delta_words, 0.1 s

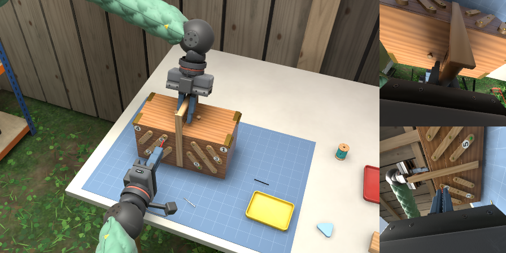R -81 759 648, 31 0 95, 0 100 0, 4. L -13 716 736, -14 90 -41, 95 0 -32, 16. Camera 880, 0 71 70, 100 0 0

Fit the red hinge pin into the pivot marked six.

R up 2 away 4 tipnear 1 cw 1 tipleft 1 close 4 L down 4 tipnear 1 close 16
